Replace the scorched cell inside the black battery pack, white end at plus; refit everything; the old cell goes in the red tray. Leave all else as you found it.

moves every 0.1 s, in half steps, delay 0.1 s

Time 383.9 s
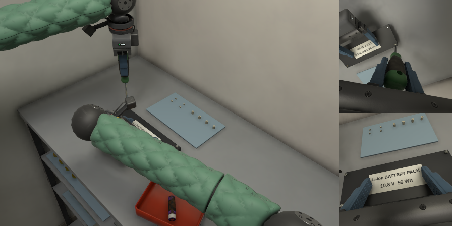C542 R489664413553565554572500430100e561626307 L474628438500600500486500599032e370580365

L499516496
L502520498
L500514500500508500500
L500508498500546500500
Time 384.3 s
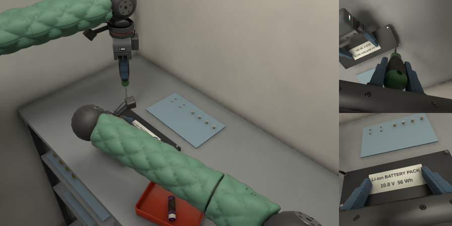C542 R489664413553565554572500430100e561626307 L474630438500600500486500599032e371582365

L498508500500588498500e511490504
L498508500500610500500e509482506
L498508502500616500500e511484506
L500508500500620500500e513486506
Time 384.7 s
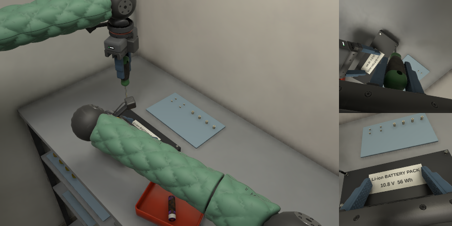C542 R489664413553565554572500430100e561626307 L474630438500600500544500590032e370579365

L500508502500620500500e513488504
L502508500500618500500e513486504
L502508500500618500500e513490502
L502508500502620500500e513490504
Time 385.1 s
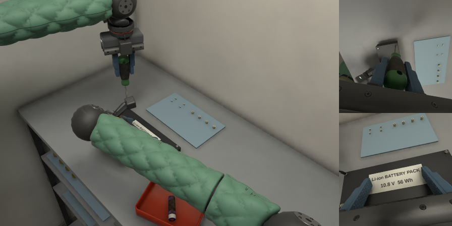C542 R489664413553565554572500430100e561626308 L474631439500600500596501527032e370575367

L502508500502618498500e513492504
L502508500500616498500e515496501
L504508497502620500500e513492502
L504508497502618500500e517494503
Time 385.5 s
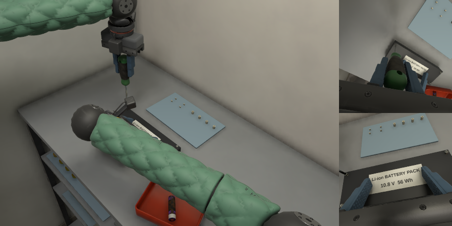C542 R489664413553565554572500430100e561626308 L475631439500600500579500438032e370570368

L504508497500616498500e515496501
L503508495500618498500e515498501
L503508493502618498500e513500502
L503508493502618498500e513500502
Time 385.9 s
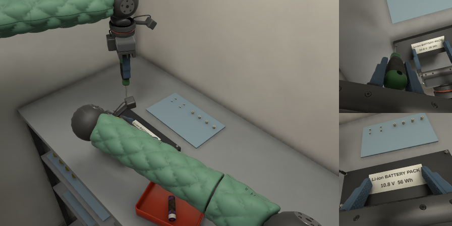C542 R489664413553565554572500430100e561626308 L475631439499600500518500402032e370568368

L501508496500616498500e515502501
L501508496500616498500e515500501
L501508494500618498500e513500502
L501508494502620498500e508500500
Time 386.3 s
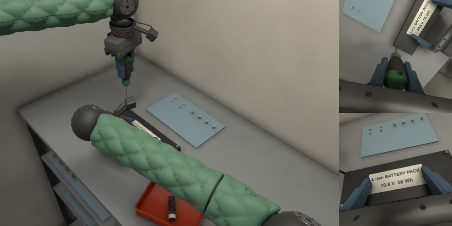C542 R489664413553565554572500430100e561626308 L475631439500600499441499419032e370566368

L501508494500620498500e512504500
L499508494500618498500e510502500
L499508494500610500500e515502501
L499508496500570498500
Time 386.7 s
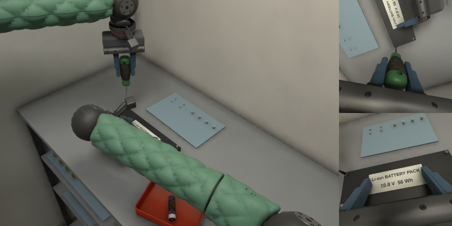C542 R489664413553565554572500430100e561626307 L475631438500600500401500490032e370563369

L499508496500532500500
hold
hold
L499500496
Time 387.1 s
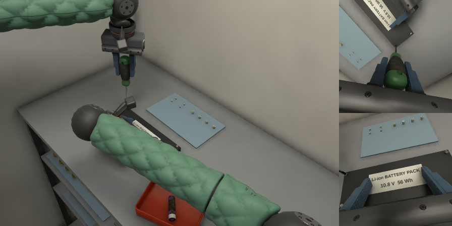C542 R489664413553565554572500430100e561626307 L475631438499600500401499512032e369563369

L499492496500492498500
L500490498500454498500
L500492498500414500500e516510499
L502496498500392500500e520510500
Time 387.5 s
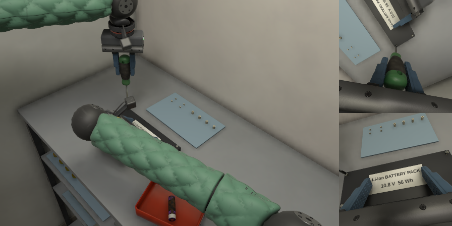C542 R489664413553565554572500430100e561626308 L475630438500600500400500491032e369563369

L502496500500388500500
L500496500500384500500
L500498500500384500500e520516498
L500498500500384500500
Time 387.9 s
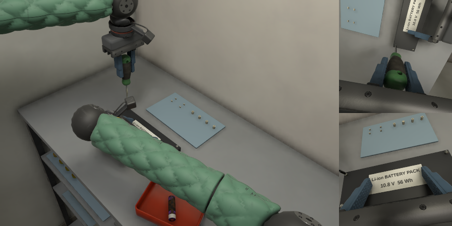C542 R489664413553565554572500430100e561626307 L475630438500600500438500422032e369565368

L498498500500386500500
L498498500500386500500
L498498500500384500500
L498498498500386500500
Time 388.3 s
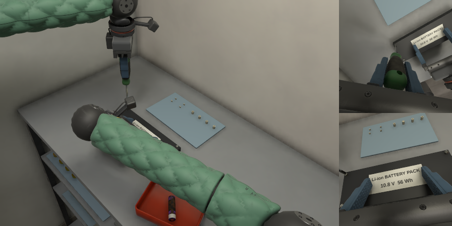C542 R489664413553565554572500430100e561626307 L475630439500600500515500401032e369568368

L496498499500386500500
L496498499500384500500
L498498498500388500500
L497498496500386500500e520522496
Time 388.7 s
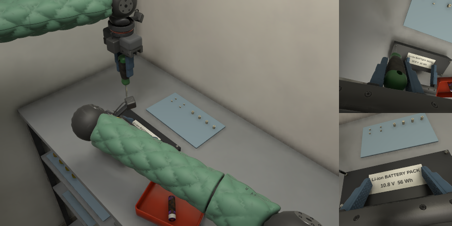C542 R489664413553565554572500430100e561626307 L475630439500600500582500443032e370572367

L497500496500386500500
L497496496500386500500e518516497
L497498496500384500500
L497498496500384500500
